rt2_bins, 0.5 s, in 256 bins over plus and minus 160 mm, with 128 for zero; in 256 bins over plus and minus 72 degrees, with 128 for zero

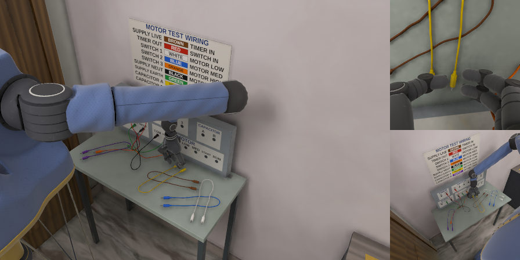R 666 -307 27, 7 -7 -100, 42 91 -4, 22, tips 0 -23 158, 15 22 160, -15 22 160. Camera -417 -861 1178, 73 30 -61, 40 -91 3

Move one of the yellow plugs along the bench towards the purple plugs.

0 126 127 117 128 128 128 217 128 128 128 128 128 128 128 128 128
